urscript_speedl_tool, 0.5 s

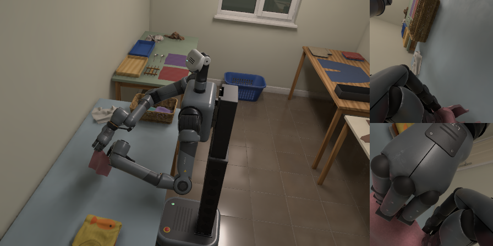R -374 1085 1258, -52 85 9, -19 -2 -98, 0, tips 16 35 124, 24 50 125, 6 50 126, -13 47 121. L -299 1127 1241, -52 85 8, -12 2 -99, 1, tips 16 -33 124, 24 -50 125, 6 -51 126, -13 -49 121. Base. Camera 2098, 5 57 82, 100 -9 0

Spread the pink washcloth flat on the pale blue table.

speedl(in_tool([0.000, -0.001, -0.007, 0.00, 0.00, 0.00]), a=5) # right
rq_move(141) # right
set_thumb([-0.008, -0.098, 0.027]) # right
set_index([0.008, 0.089, 0.016]) # right
set_middle([0.000, 0.074, 0.009]) # right
set_ring([-0.006, 0.049, 0.000]) # right
speedl(in_tool([0.000, 0.000, 0.000, 0.00, 0.00, 0.00]), a=5) # left
rq_move(255) # left
set_thumb([0.000, 0.000, 0.000]) # left
set_index([0.000, 0.000, 0.000]) # left
set_middle([0.000, 0.000, 0.000]) # left
set_ring([-0.001, 0.002, 0.000]) # left
set_base([0.000, 0.000, 0.000])
